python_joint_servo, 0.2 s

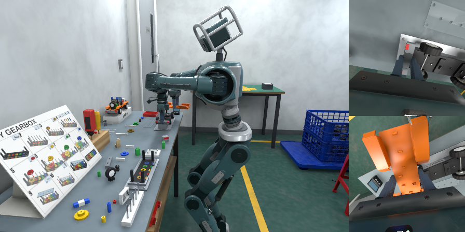R joints 97 85 -103 133 -94 85 60, 309 -329 913, 0 0 -100, 20 98 -1, 58. L joints 92 -6 -106 85 -87 74 91, 372 -113 861, 0 0 -100, 1 -100 0, 19. Torso joints 372. Base. Camera 109 1283 1298, 13 -95 -27, -99 -13 -1
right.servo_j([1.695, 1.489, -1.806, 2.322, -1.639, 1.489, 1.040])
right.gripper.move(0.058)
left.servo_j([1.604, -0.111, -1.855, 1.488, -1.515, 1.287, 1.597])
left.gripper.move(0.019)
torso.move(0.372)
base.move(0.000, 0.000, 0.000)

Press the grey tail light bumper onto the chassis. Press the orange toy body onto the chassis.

right.servo_j([1.694, 1.489, -1.806, 2.321, -1.639, 1.489, 1.039])
right.gripper.move(0.048)
left.servo_j([1.598, -0.108, -1.859, 1.489, -1.521, 1.277, 1.593])
left.gripper.move(0.000)
